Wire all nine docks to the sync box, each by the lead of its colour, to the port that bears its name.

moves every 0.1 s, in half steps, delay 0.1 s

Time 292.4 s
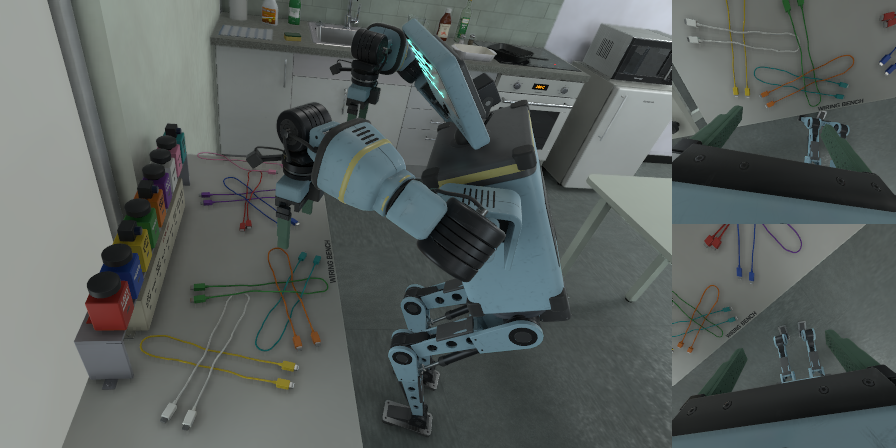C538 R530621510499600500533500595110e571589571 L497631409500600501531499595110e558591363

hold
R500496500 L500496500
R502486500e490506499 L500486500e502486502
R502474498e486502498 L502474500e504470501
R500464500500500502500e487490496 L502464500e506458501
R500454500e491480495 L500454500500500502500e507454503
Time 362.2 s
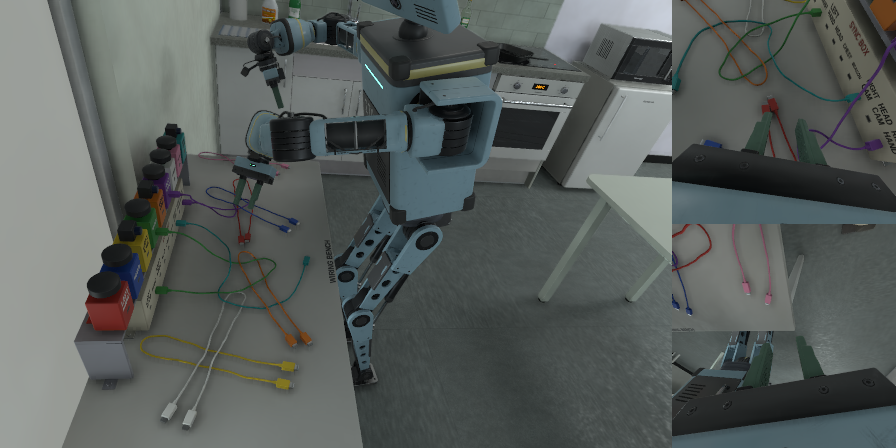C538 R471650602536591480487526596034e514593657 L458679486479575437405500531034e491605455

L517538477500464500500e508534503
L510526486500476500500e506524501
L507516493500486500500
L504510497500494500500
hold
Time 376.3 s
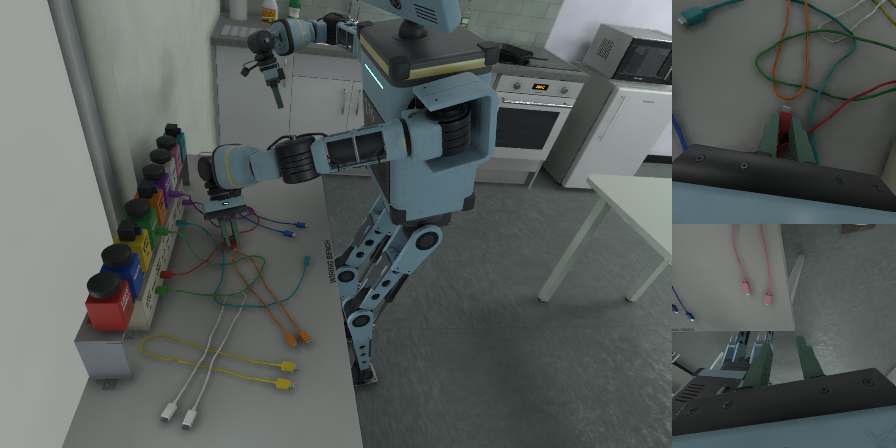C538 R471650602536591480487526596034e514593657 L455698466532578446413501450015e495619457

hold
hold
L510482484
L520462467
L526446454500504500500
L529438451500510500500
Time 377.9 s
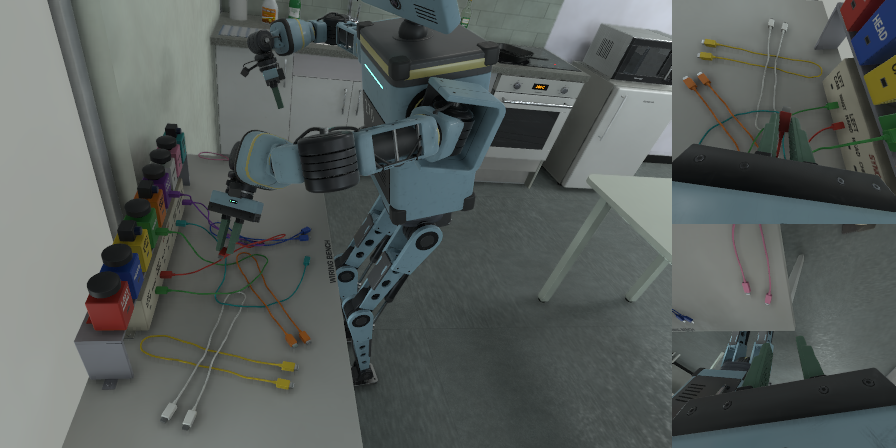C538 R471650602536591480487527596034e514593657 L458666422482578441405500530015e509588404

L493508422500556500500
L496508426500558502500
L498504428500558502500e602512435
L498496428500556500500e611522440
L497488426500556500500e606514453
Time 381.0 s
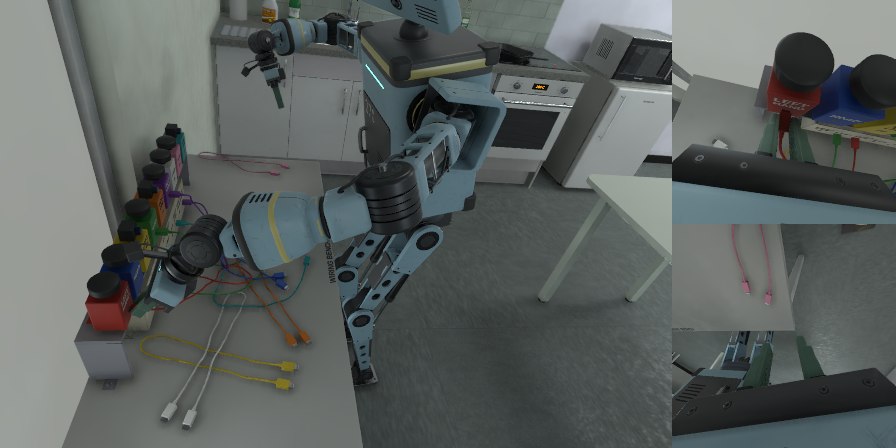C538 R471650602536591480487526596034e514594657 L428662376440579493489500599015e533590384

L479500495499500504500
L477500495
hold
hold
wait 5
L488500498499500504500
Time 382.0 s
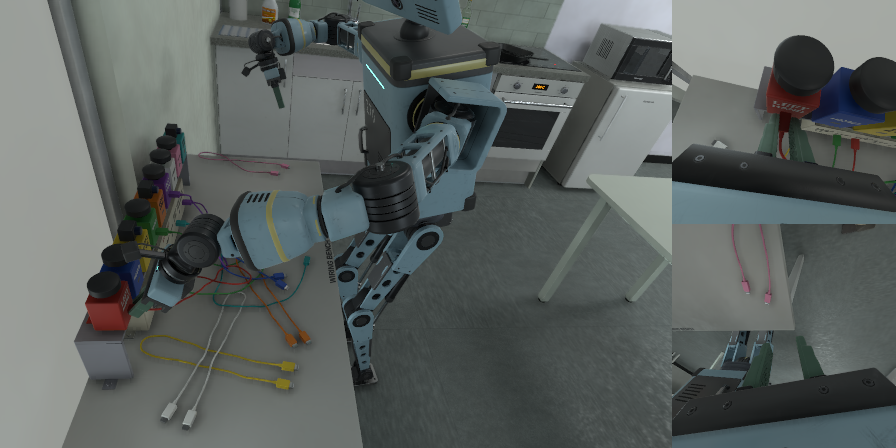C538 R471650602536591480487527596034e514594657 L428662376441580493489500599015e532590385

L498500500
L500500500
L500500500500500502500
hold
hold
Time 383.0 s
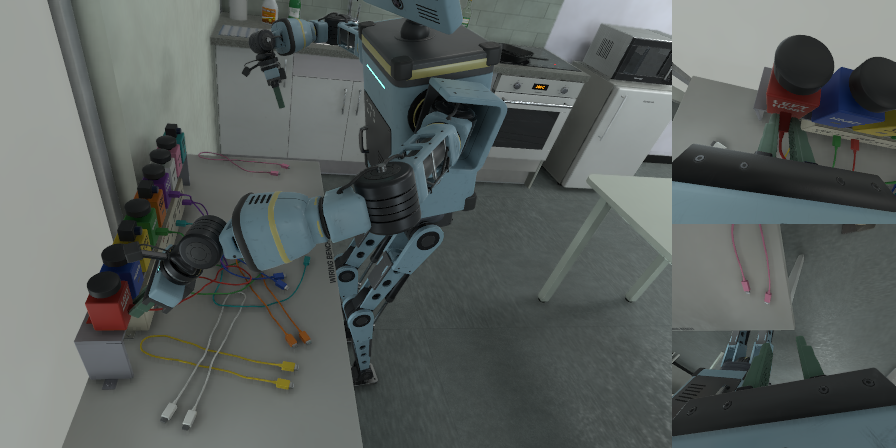C538 R472650602536591480487527596034e514594657 L428663376439579493489500599015e532591385

L471500492499500496500
L471502492499498504500
L471504492496498517500
L471504492497500510500
L471502494500500498500e474498516
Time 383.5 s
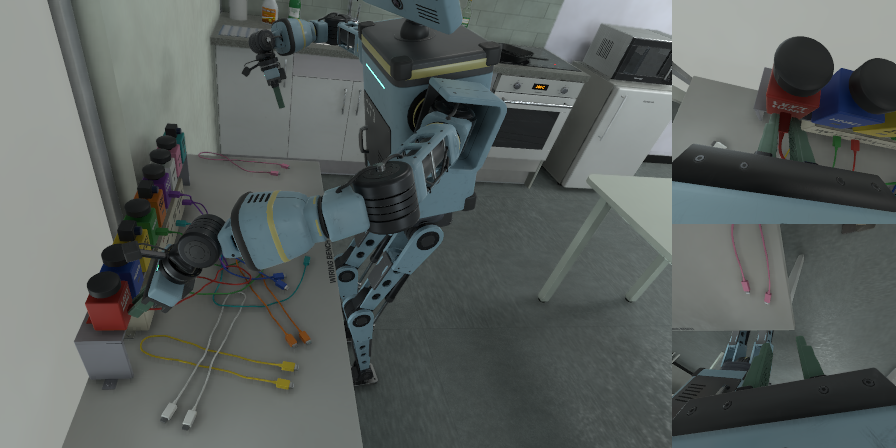C538 R472650602536591480487527596034e514594657 L428662376439579493489500599015e532591385

L469502494500500500500
L473502494497500510500
L487502496497500510500
L502502498499500506500
L502500500
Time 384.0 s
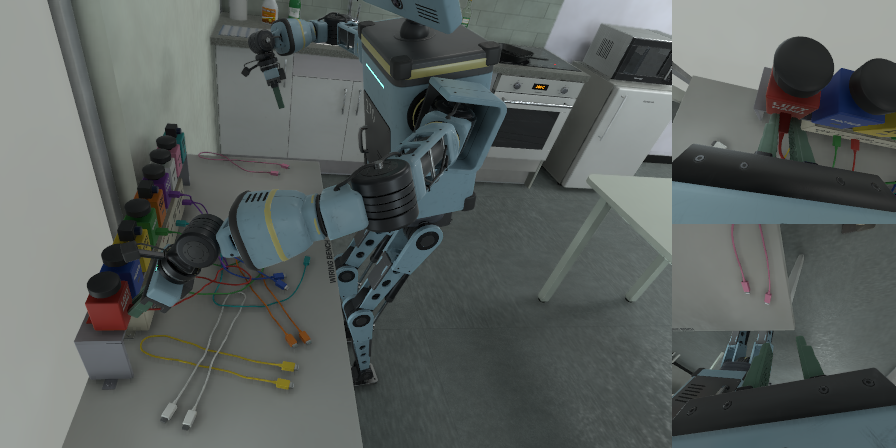C538 R471650602536591480487526596034e514593657 L428662376440580493489500599015e532590385

L502500500
hold
hold
L502500500500500500519
hold
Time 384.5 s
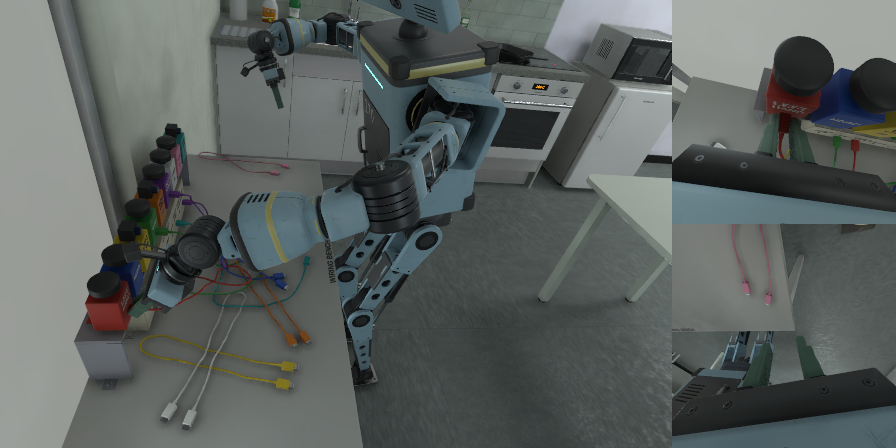C538 R471650602536591480487526596034e514593657 L428663376439579493489500599015e533589384

hold
hold
L502498502
L512482502500500498500
L531468504501500494500
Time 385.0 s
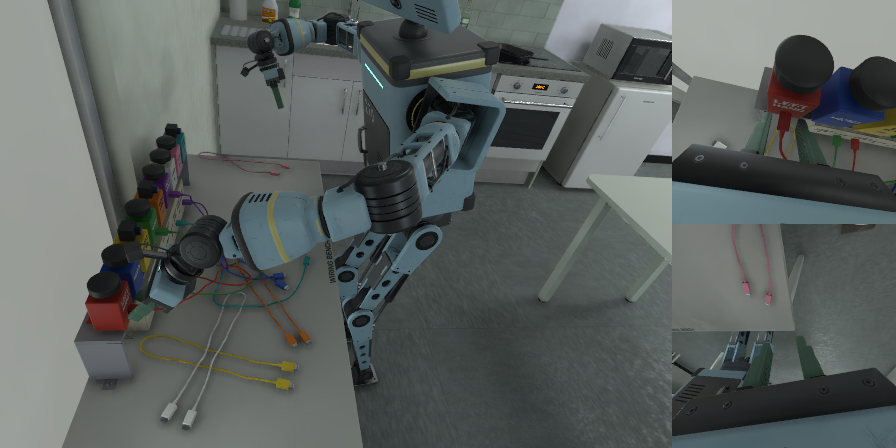C538 R471650602536591480487526596034e514593657 L428662376439579493489500599034e534589384

L566468509504500483500
L597482514504498471500
L606494521505486467500
L597504529508470469500e541478488
L567512531507456481500e520490495
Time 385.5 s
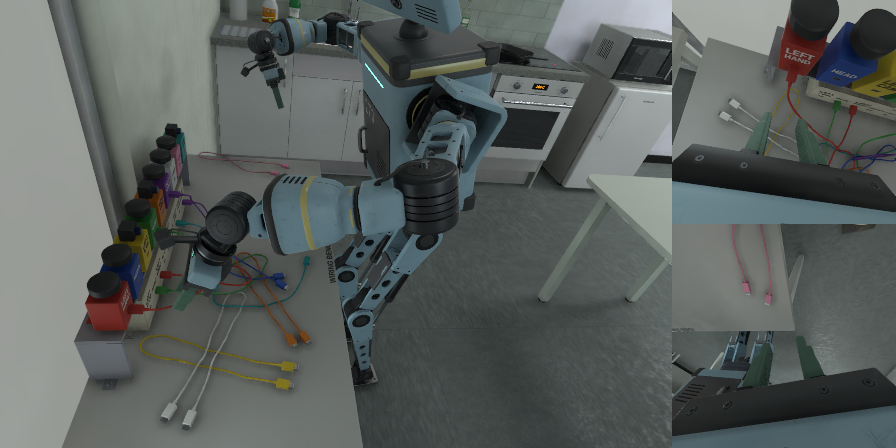C538 R471650602536591480487526596034e514593657 L450656379458590492481500598034e546583379

L537518531503446493500e500504500
L523522531500440498500e484508504
L519526532500440500500e473506508
L517520532500442502500
L519520532500440500500
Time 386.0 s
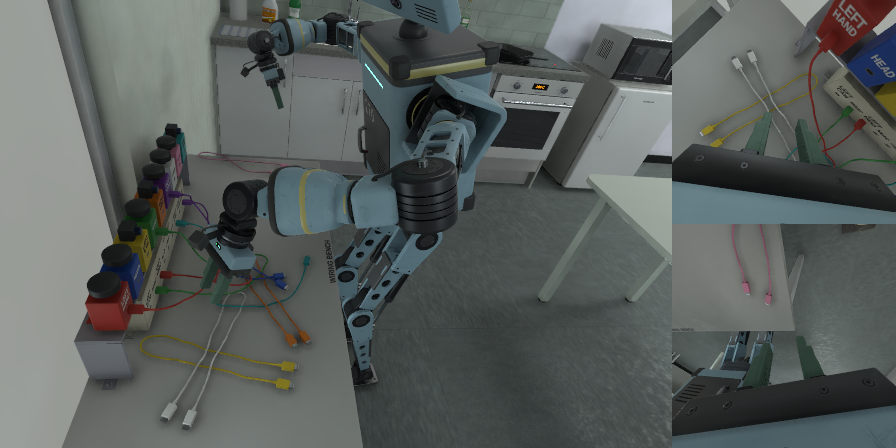C538 R471650602536591480487526596034e514593657 L460661388471592474434500575034e546583379

L521522531500440500500
L519522532500440500500
L519522532498440500500
L521522531498440500500
L521520533500440500500e457506522
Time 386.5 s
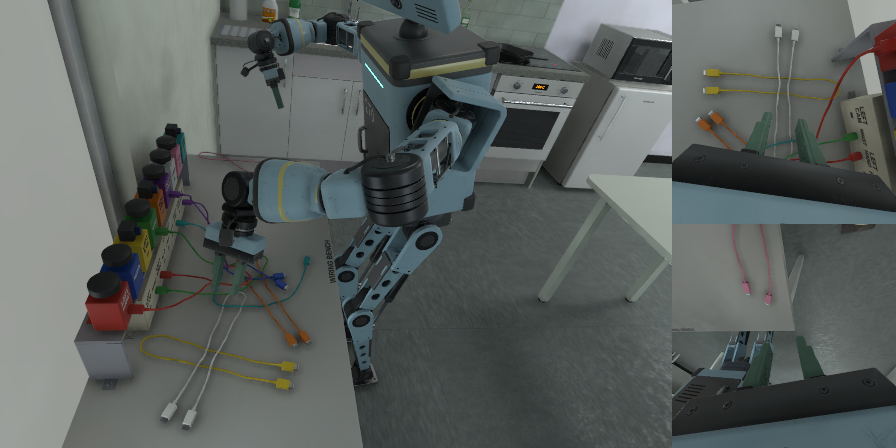C538 R471650602536591480487526596034e514593657 L465667396489591460404501528034e535585383

L521520535500440500500e461506522
L523520535498440500500e461512524
L525520535498440500500
L530520538498440498500
L532518538500442498500
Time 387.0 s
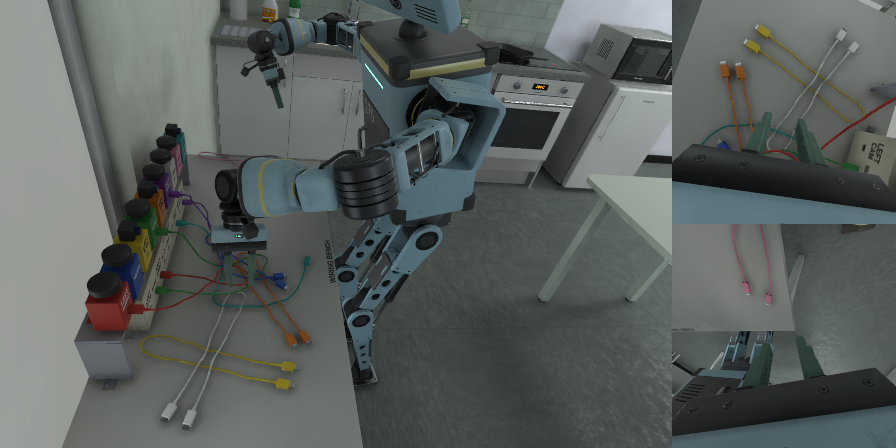C538 R471650602536591480487526596034e514593657 L472672406512590459404500472034e525588389

L534516540500442500500
L536516539498440498500
L534516542498440498500
L532512542500440498500e493512505
L530512542500440498500e496510503
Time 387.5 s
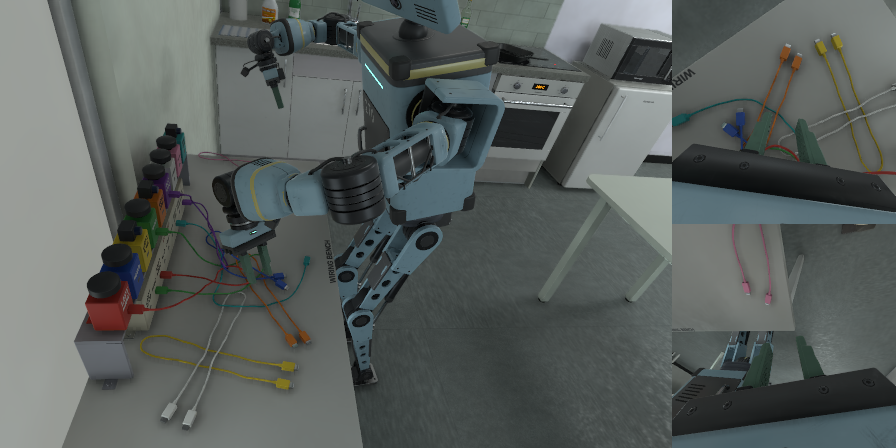C538 R471650602536591480487526596034e514593657 L482676417534589470434500425034e520593393

L526510541500442498500e500512502
L522508541502442498500e504514499
L518512542502440498500e504514497
L514518540500440498500
L506522542500440498500
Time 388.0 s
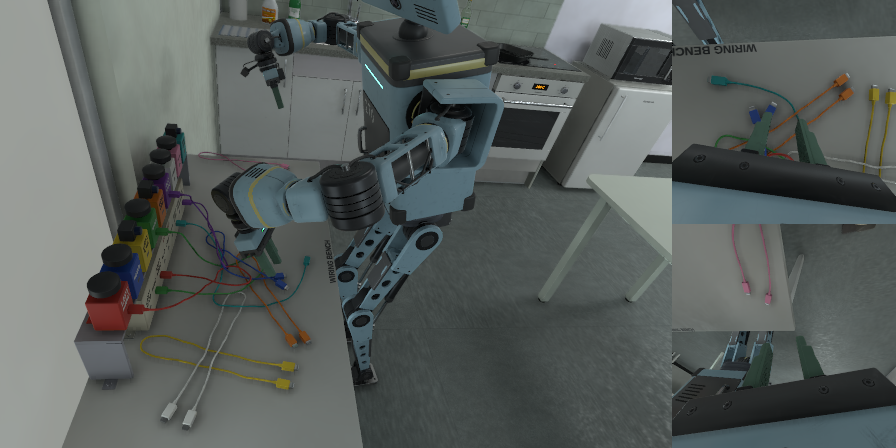C538 R471650602536591480487526596034e514594657 L488680429546588493485500401034e521597393

L497528539502442498500
L493534537502444498500
L490532532502452498500
L491526523502462498500
L494518517500474500500
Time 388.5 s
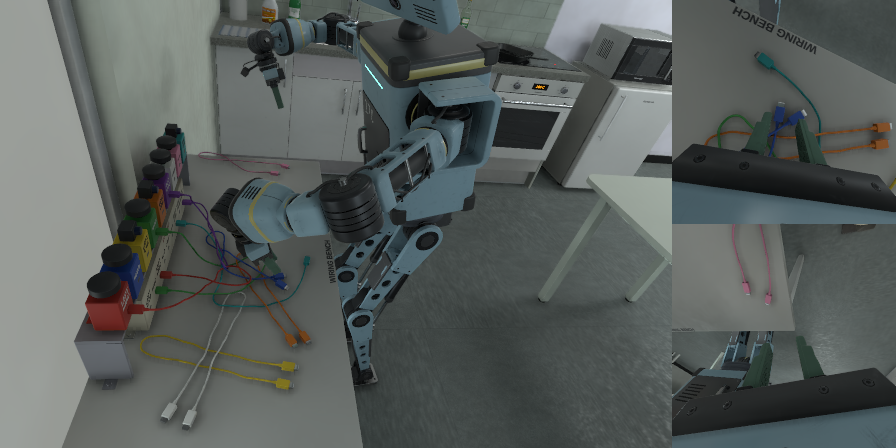C538 R471650602536591480487526596034e514594657 L487688438546587517535500406034e521603393

L495510511500486500500
L499504504500494500500
hold
L500500500
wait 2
L506478499502508500500
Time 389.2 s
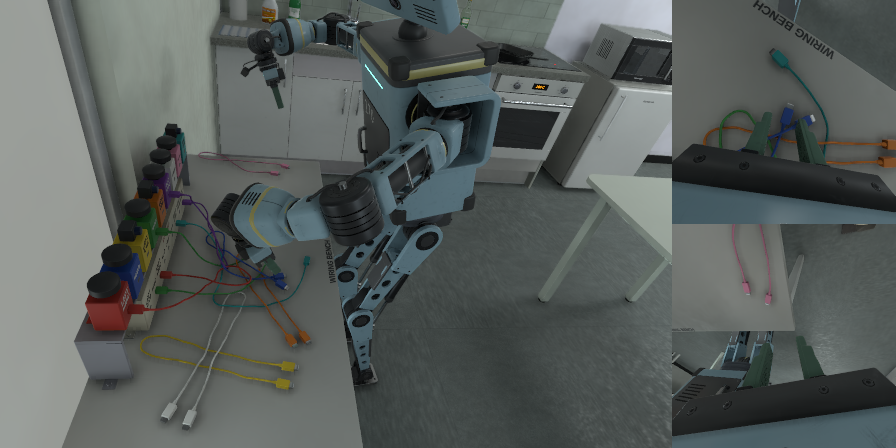C538 R471650602536591480487526596034e514594657 L487690440544587521544500410034e522605393

L514454498502518498500
L519446493499530496500
L523454491499542494500
L519474489501550492500
L513494490501552492500e475490520
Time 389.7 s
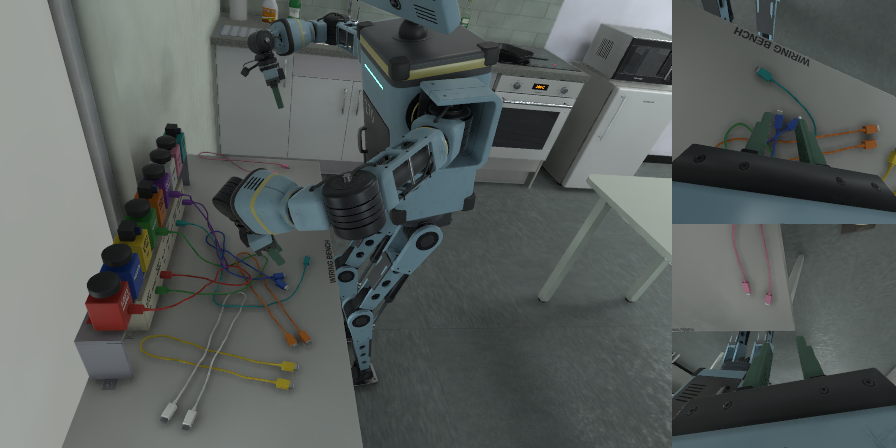C538 R471650602536591480487526596034e514594657 L491679439549586512524499403034e522600392

L508502487499552492500
L504502485497552494500
L500510486497548494500
L496520486497546494500
L494534489497536496500
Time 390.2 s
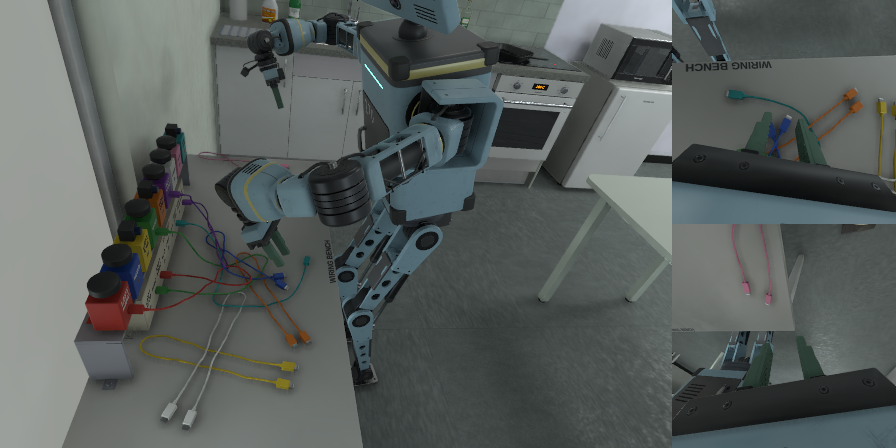C538 R471650602536591480487526596034e514594657 L492679436555583488479499402034e515599398

L495542493498524498500
L495534495500514498500
L498520498500508498500
L498508498
L500504500
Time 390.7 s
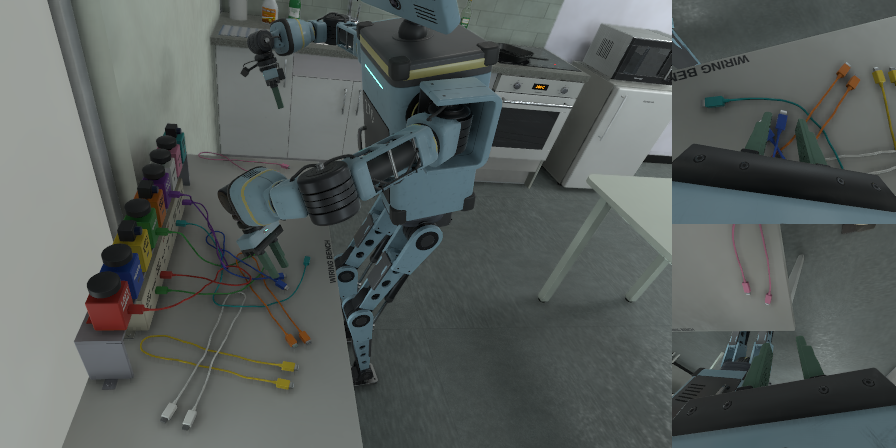C538 R471650602536591480487526596034e514594657 L491688433552581472455499411034e511604403

hold
hold
hold
L513516494500502500487
L524530486500504498500
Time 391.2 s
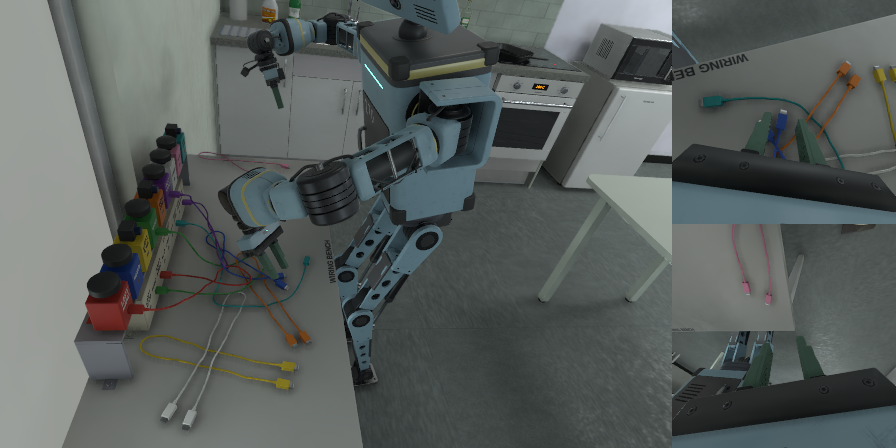C538 R471650602536591480487526596034e514594657 L491688433552581472454499411034e511604403

L521536489
L507534495502502500500
L496526501
L489518506
L485514508
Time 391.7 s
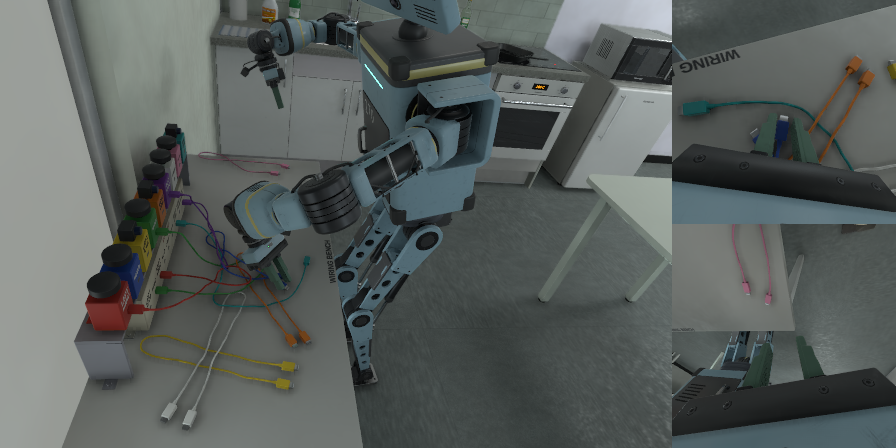C538 R471650602536591480487526596034e514594657 L494697432552580472452500412021e512608403

L485512508
L491506505
L494504503500500502479
hold
hold
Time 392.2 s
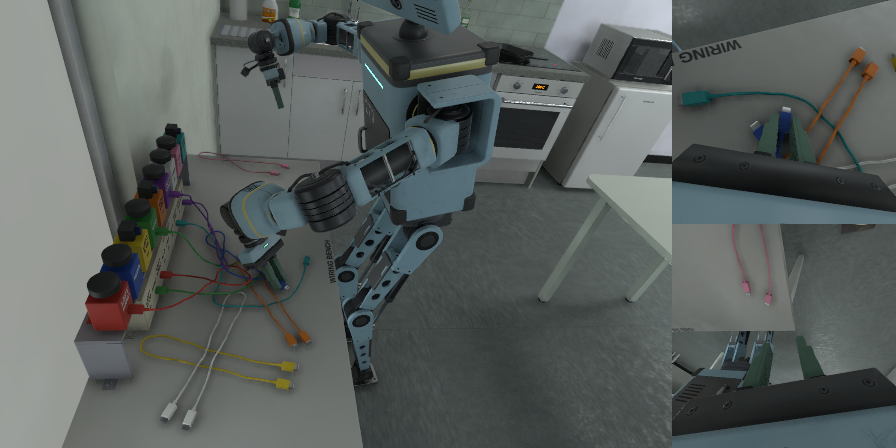C538 R471650602536591480487526596034e514593657 L492698433553580471452500412016e510610406

hold
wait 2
L498478500
L496452501500502500500
L492428499500512500500e497452490
L486420500500524498500
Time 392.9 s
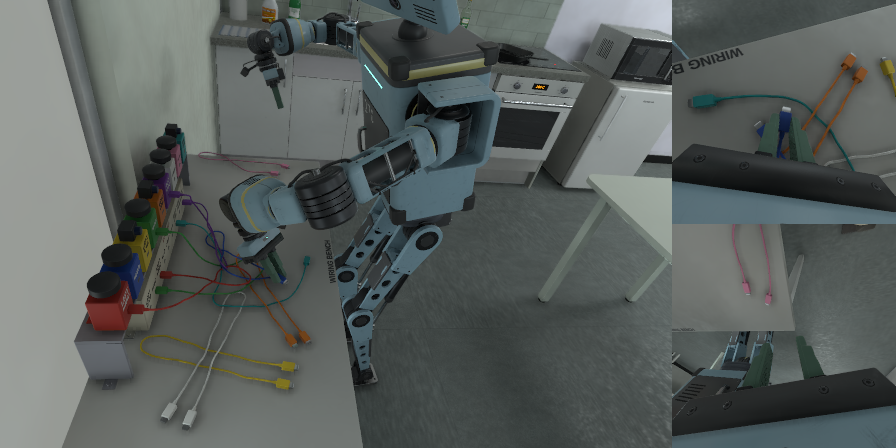C538 R471650602536591480487526596034e514594657 L491691433552580470451500413015e511607405

L474428502498538498500
L466446503497550496500
L462460503497556496500
L460470504498558498500
L460478504496558501500
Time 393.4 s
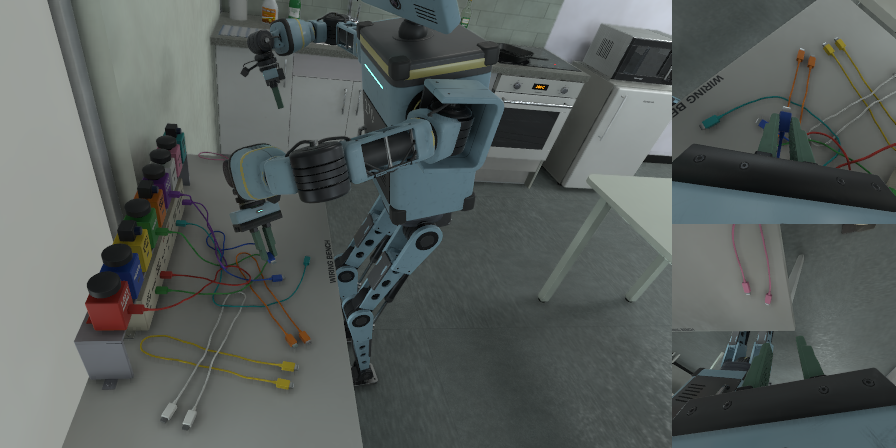C538 R471650602536591480487526596034e514593657 L483675434536579450419500441015e506596407

L460484504496556501500
L458486506498556498500
L458488506498556498500
L459488508496556501500e493472511
L459488508496556501500
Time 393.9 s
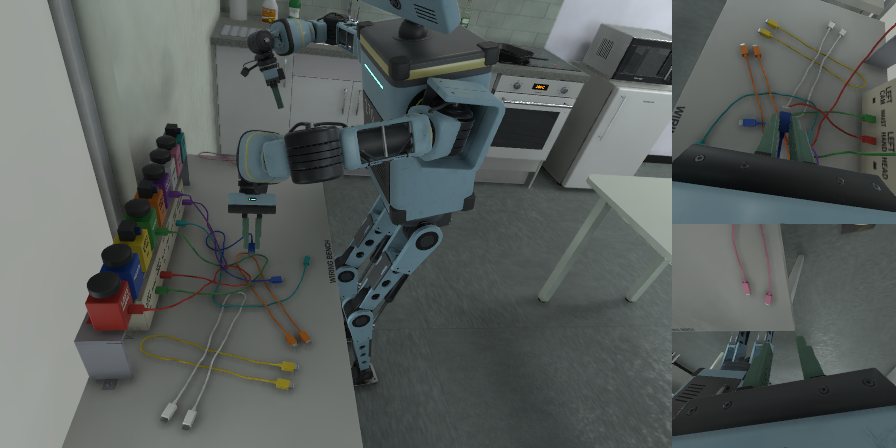C538 R471650602536591480487526596034e514593657 L471671435505577437400500492015e503590412

L457486510498556500500
L457488510498556500500
L457488510498556502500
L459488512498556502500
L464488515498556502500
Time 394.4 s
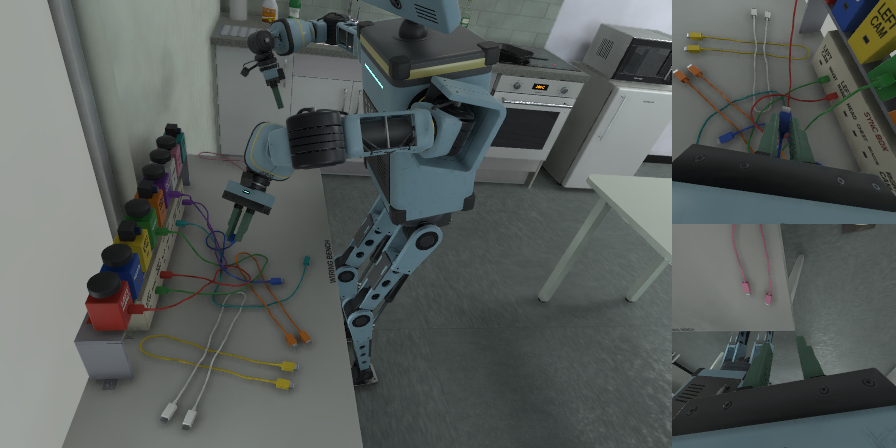C538 R471650602536591480487526596034e514593657 L460668438474576440408500540015e503583412

L464490515498556502500e520496473
L466496515498556502500e523504466
L468504517498556502500
L466524517498558502500e520520473
L462546518498556502500e522546471
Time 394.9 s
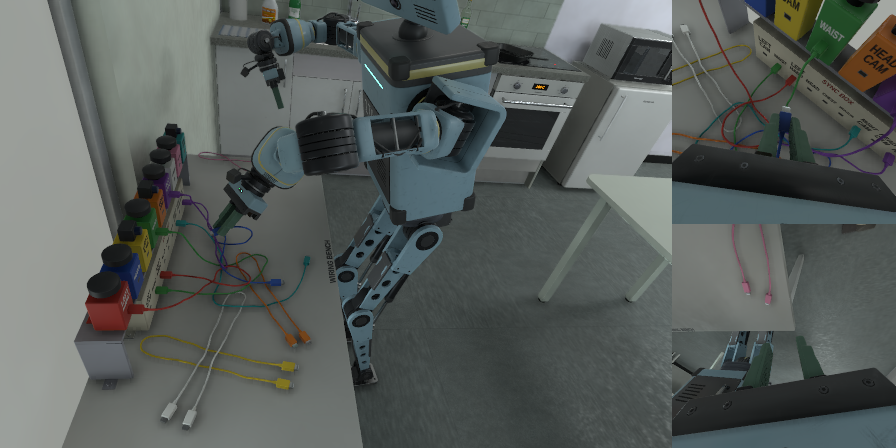C538 R471650602536591480487526596034e514594657 L450667443443574464447500584015e508581406

L460574514498552502500e521572475
L455586510501548504500e518580481
L451580497501536504500e513570490
L449562483500524502500e508556499
L452536473e508540501
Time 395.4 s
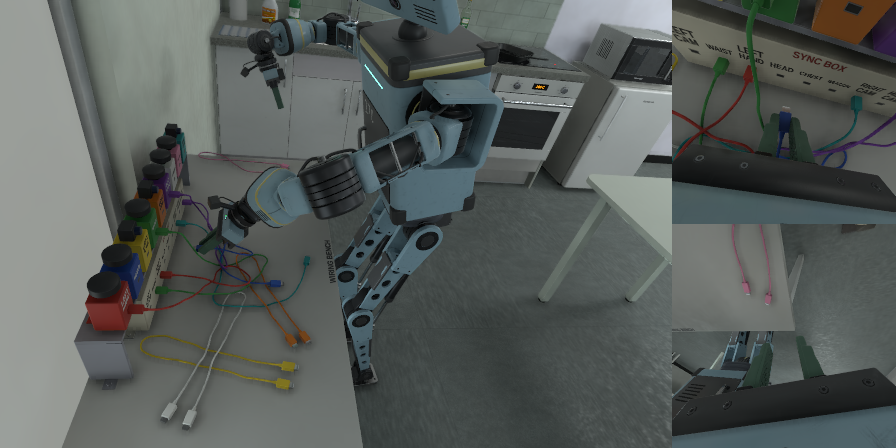C538 R471650602536591480487526596034e514594657 L439685445432573489484500599015e512598401

L457520468e503522504
L470510474
L484504484
L493500491500500500500
L497500496
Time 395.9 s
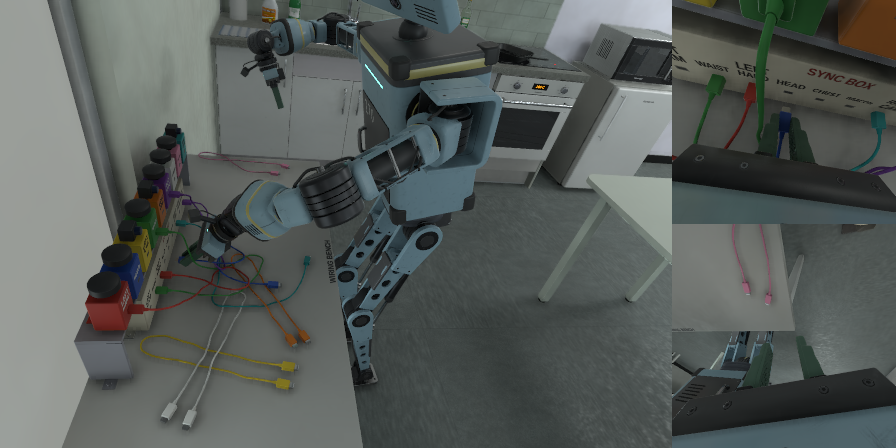C538 R471650602536591480487526596034e514593657 L429691439432573493489500599015e513604402

hold
hold
hold
L488500498
L475500497500498498500
L473500498
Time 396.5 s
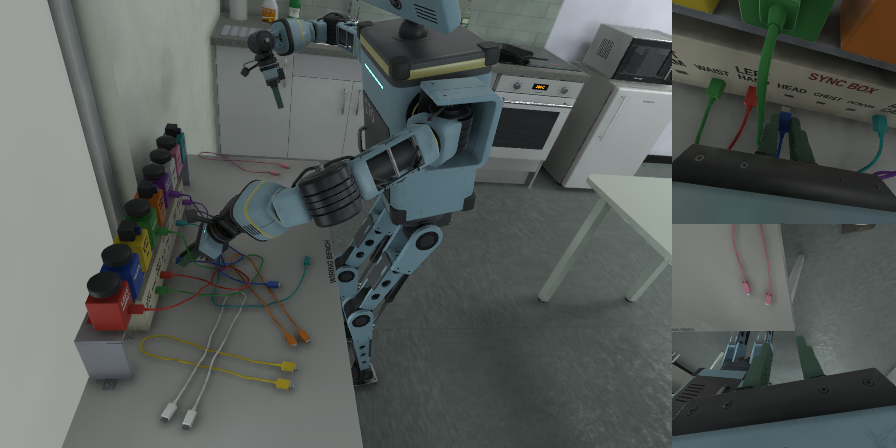C538 R471650602536591480487526596034e514593657 L427691438432573493489500599015e512604402

L475500497
L477502497
L479500497500498502500
L477500495
L471500494499500504500
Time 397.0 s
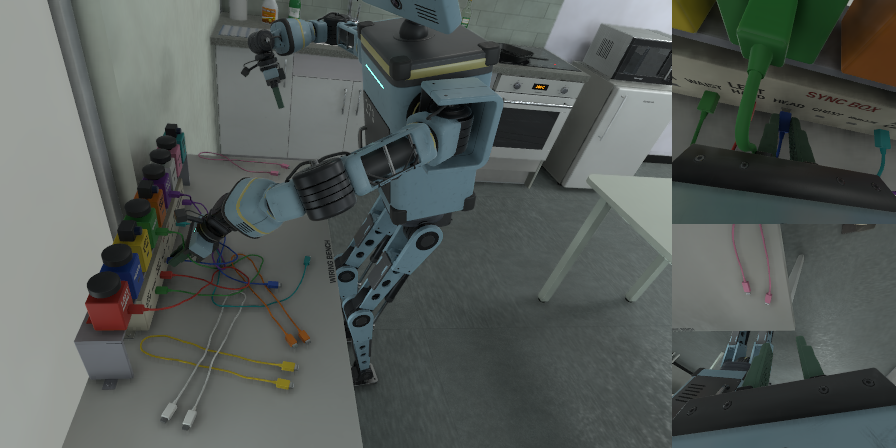C538 R471650602536591480487526596034e514593657 L422691438433573492488500599015e509604406

L473502494
L477500495
hold
hold
L475500493
hold
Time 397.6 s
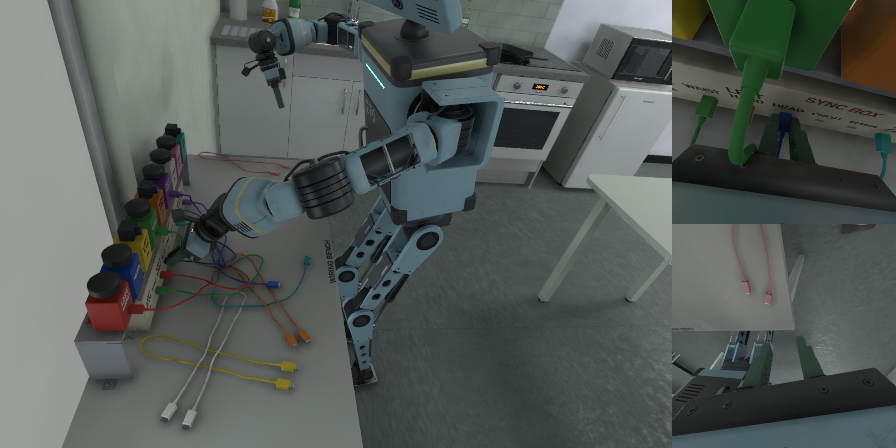C538 R471650602536591480487526596034e514593657 L421691438432573492488500599015e508604407

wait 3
L475500495
L485500496
L498500498500500502500
L500498498
hold
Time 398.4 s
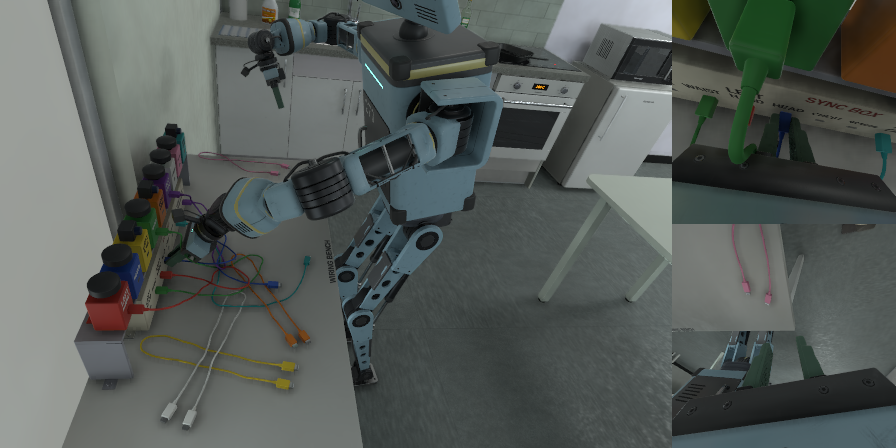C538 R471650602536591480487526596034e514593657 L421691438432573492488500599015e508604406

hold
hold
L500500500500500500519
hold
L500500500
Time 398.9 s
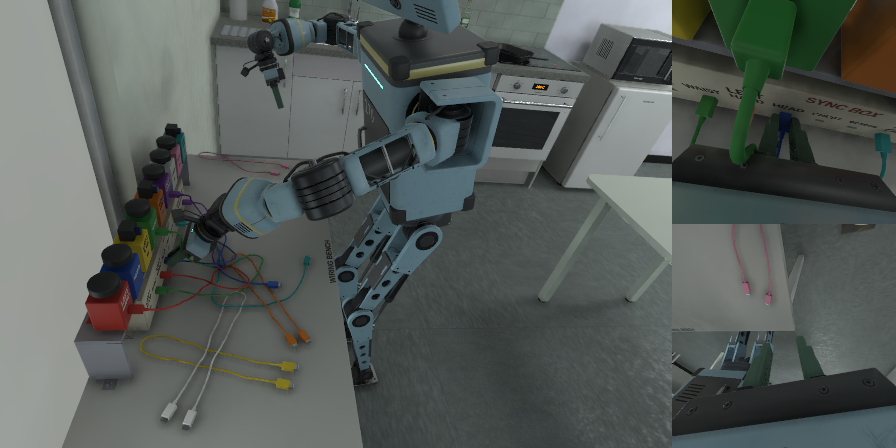C538 R471650602536591480487526596034e514593657 L421691438432573492488500599019e509604406

hold
L502498502
L517486504
L535470503
L555460506501500496500
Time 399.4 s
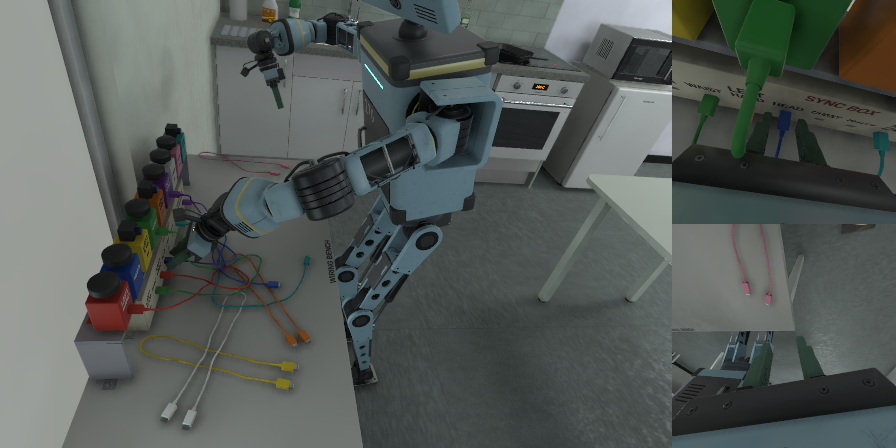C538 R471650602536591480487526596034e514593657 L422690438432573492488500599034e509603405

L572454510501498490500
L584448508502490486500e526446468
L585446504504480483500
L568446498504462487500
L547448491503448492500
